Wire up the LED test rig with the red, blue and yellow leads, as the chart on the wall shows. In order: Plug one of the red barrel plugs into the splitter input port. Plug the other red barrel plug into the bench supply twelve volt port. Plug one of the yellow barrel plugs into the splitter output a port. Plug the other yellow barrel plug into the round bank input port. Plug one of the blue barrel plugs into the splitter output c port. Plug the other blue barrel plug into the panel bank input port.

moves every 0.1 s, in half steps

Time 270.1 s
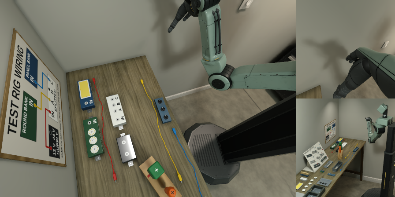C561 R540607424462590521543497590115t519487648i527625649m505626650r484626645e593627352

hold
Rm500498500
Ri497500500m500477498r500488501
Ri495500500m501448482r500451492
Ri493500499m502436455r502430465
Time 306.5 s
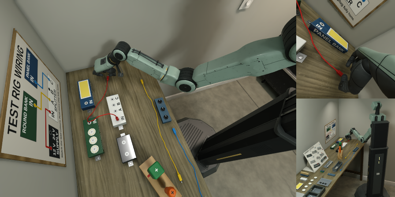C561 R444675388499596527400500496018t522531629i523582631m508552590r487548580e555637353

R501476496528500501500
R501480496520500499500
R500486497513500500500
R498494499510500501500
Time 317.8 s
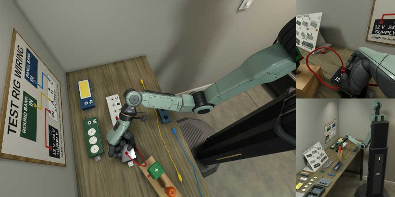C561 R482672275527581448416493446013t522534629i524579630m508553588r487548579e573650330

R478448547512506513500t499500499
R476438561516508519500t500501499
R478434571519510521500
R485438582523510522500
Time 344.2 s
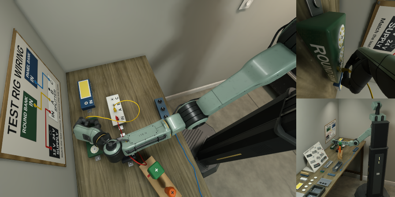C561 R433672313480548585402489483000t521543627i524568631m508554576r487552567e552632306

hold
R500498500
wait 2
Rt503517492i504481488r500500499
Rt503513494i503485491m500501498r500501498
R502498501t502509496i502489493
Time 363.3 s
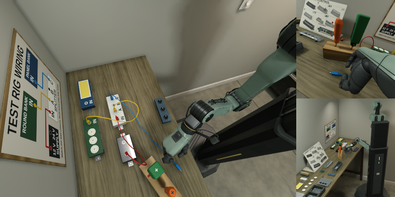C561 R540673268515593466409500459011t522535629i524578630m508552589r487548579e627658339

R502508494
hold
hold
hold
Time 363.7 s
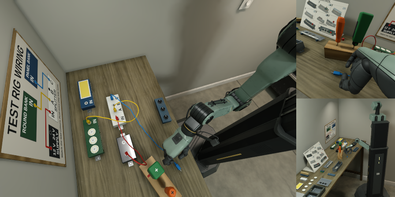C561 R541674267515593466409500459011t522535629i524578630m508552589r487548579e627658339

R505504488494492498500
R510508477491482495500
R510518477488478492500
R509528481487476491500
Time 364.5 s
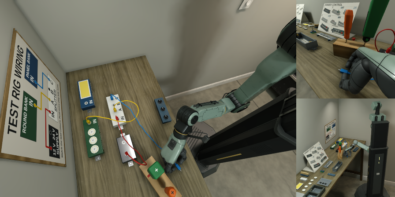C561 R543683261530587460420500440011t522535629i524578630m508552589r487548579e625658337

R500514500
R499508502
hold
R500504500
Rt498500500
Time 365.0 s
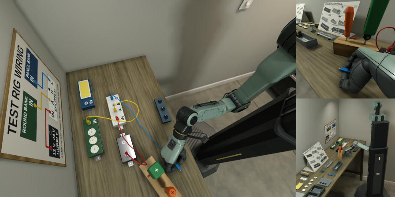C561 R543684261530587460420500440011t523535628i524578630m508552589r487548579e625658337

hold
Rt499501500i500498500
Rt499504500i500495500
R500502500
Ri501495500
Rt499502500i501495500
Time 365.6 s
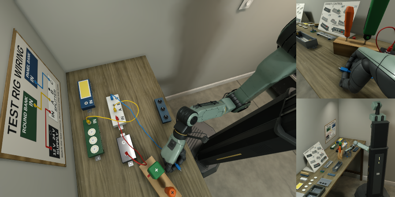C561 R544684261530587460420500440006t523538628i524573630m508552589r487548579e625658337

Ri500495500
Rt499502500i500495500
Rt499503500i500495500
Rt500502499i501498498
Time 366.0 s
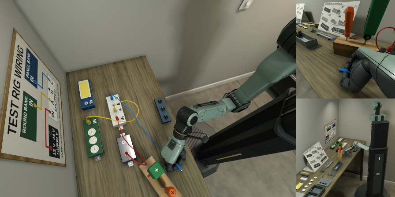C561 R544684261530587460420500440002t523539628i524568631m508552589r487548579e625658337

Rt501509496i502492495m500500497r500501497
Rt501515492i503487491m500500496r500500496
Rt501514494
R500498500t500510496i501489495m500500496r500500497
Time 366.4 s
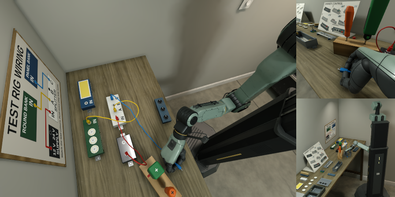C561 R544684261530587460420500440000t523541627i527568630m508552585r487548576e625658337

R500490500502500501500t500506499i499492497m500500496r500500497
R499476504503498505500t501506498m500500496r500500497
R500452518504496514500m500500496r500501497
R498434533504496522500m500500496r500501497
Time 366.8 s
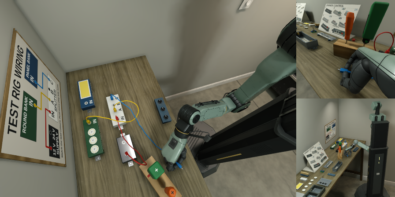C561 R543679263526589462421497439000t522540628i524567631m508552580r487549572e625658337

R490428552504494530500t501508497i502492495m500500496r500501497
R478428565504492535500t501510496i502490494m500501497r500501497
R465434571505492534500t502512495i503489493
R454442571508490531500t502513494i503487492m500501499r500502498
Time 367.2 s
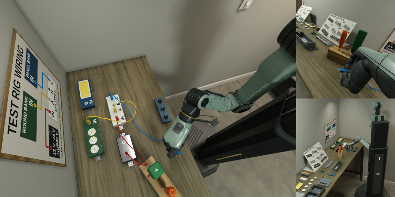C561 R538663277504594466427480435001t523541628i525567631m508553576r487550568e628658336

R446448569508490531500t502515493i502485491
R438452568509488529500t502516492i500484489
R433458566511488528500
R428462565512488526500
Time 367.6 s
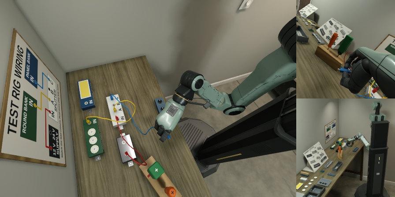C561 R524653292486595471439469427001t522541628i526567631m508554576r487552567e616659333

R424466564512488526500t503516492i502484490
R421470561512486526500t503515493i503485491
R419474557513486525500t503516492i503484490
R416476554513488525500
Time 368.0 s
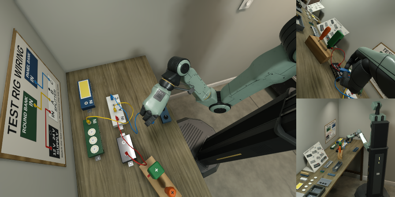C561 R506646306470593477453465419001t523541628i524567631m508554576r487552567e598657336

R415480553512488523500
R412486553513488525500
R410488549513488525500
R410492546513490525500
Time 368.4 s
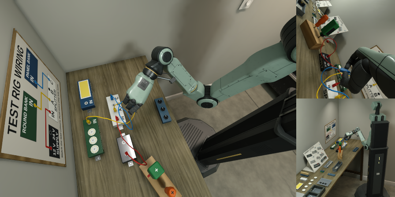C561 R486642318456588482468466412001t523541628i524567631m508554576r487552567e583653341

R408496545513490525500
R407500544512490526500
R407506541513490527500
R406512538515490526500
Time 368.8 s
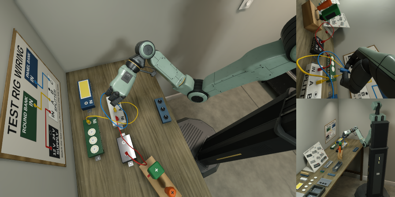C561 R465642328441579485482470406001t523541628i524567631m508554576r487552567e570647346

R406518532515492526500
R406524530515494526500
R406532527515494526500
R408540524515496526500
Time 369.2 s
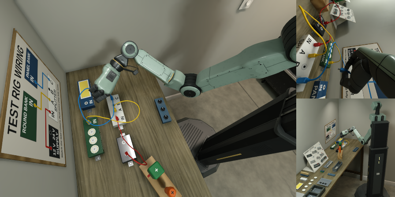C561 R443646335428569489494478403001t523541628i524567631m508554576r487552567e559641350

R412552516515498526500
R420562510515500526500
R438568505512502526500
R456568502510502522500
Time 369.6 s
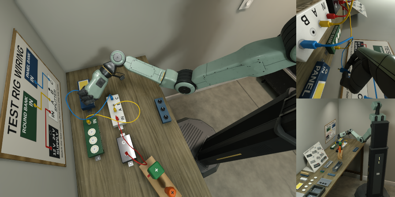C561 R424658338416554494498487401001t523541628i524567631m508554576r487552567e552635350

R479550500505500515500
R494526498501500508500
R501512498500500503500t503515492i503486491
Rt502511495i502490494m500501499
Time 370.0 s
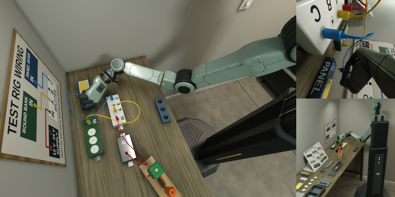C561 R421665338412548495500489401001t523541628i525567631m508554576r487552567e552635350

Rt502507497i501493496
hold
hold
R501500498
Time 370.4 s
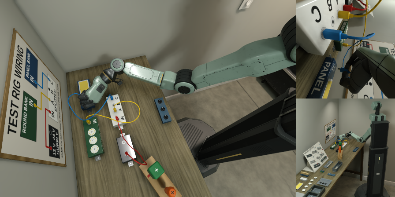C561 R421665338413548495500489401002t524540628i524568631m508555575r487552567e552635350

R501502498502500501500
R500504500506500502500
R500506500509500502500
R501506498510500501500
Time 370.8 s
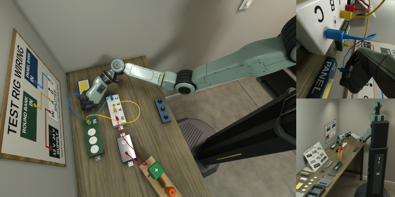C561 R421666338412547497500493400002t524540628i524568631m508555575r487552567e552636350

R503508500507500501500
R502510501
R500512503
R499512502
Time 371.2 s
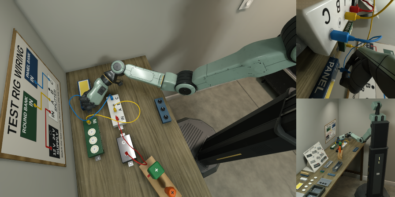C561 R422668338412547498500496400002t524540628i524568631m508555575r487552567e553636349

R500510500
R501510498t501508496i502492495m500499501
R501510498t502510496i502490494
R500510500t502511495i502488493
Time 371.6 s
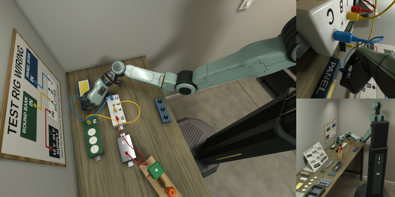C561 R422669338412547498500496400001t523541628i525568631m508554576r487552567e553636349

Rt502513494i502487492
Rt503515493i503485491
Rt503516492i503484490
hold
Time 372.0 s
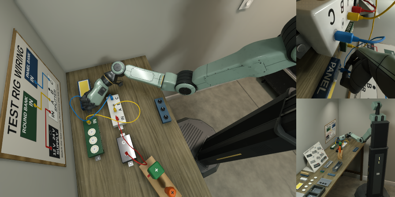C561 R422669338412547498500496400000t523541628i526568631m508554576r487552567e553636349

Rt503520490i502480487
R499508502t504520489i502479485
Rt504522489i502478485
R499510502
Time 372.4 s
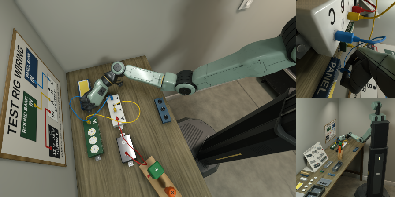C561 R422670338412547498500496400000t523541628i525568631m508554576r487552567e553636349

R499512502
R499516502
R499520502
R499524502501500498500
